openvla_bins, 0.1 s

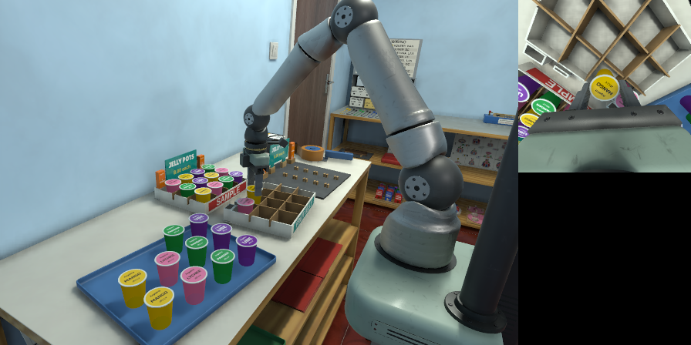R -15 49 1044, -4 94 35, 36 34 -87, 53. Base. Camera 1262, 4 -93 -35

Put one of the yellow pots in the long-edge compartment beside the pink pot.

128 132 129 128 128 128 92 128 128 128
